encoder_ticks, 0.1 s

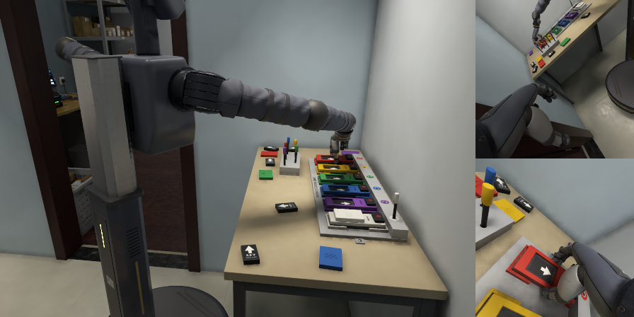R joints 73 35 -87 45 110 -38 -40, 734 -287 860, 10 2 -100, 81 57 9, 52, tips 15 10 125, 24 77 126, 6 77 125, -10 43 56, -22 42 51. L joints 30 112 -51 115 139 -47 -75, 350 419 984, 0 1 -100, -50 86 0, 79, tips 15 0 125, 23 -94 126, 6 -94 126, -10 -40 66, -21 -39 60. Torso joints 707. Base. Camera -523 -903 1346, 68 65 -34, 68 -73 -1
2878,2443,1058,2555,3295,1619,1592,52,15,10,125,24,77,126,6,77,125,-10,43,56,-22,42,51,2385,3318,1466,3355,3634,1512,1200,79,15,0,125,23,-94,126,6,-94,126,-10,-40,66,-21,-39,60,707,0,0,2048

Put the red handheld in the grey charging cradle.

2891,2407,1041,2502,3282,1577,1600,37,17,46,117,22,58,122,6,58,120,-10,43,56,-21,41,52,2386,3319,1465,3356,3635,1512,1199,79,15,0,125,23,-94,126,6,-94,126,-10,-40,66,-21,-39,59,707,0,0,2048
